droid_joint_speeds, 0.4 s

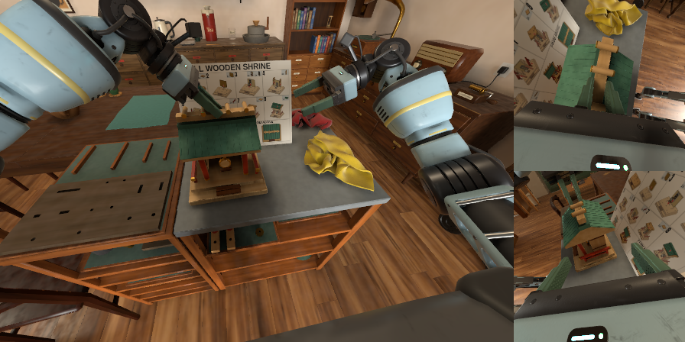R joints 101 34 -31 64 -73 89 -55, 657 -218 1027, 14 88 -45, 99 -16 -1, 110. L joints 129 17 -77 60 -66 79 -44, 640 15 1030, 3 -61 -79, -100 -3 -1, 21. Torso joints 332. Base. Head -10 46. Camera 218 -14 1233, 68 -12 -72, -17 -98 0

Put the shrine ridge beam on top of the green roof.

[0.00, 0.00, 0.00, 0.00, 0.00, 0.00, 0.00, 0.00, -0.03, 0.01, -0.01, 0.02, -0.01, -0.03, -0.01, 1.00, 0.000, 0.000, 0.000, 0.000, 0.00, 0.00]
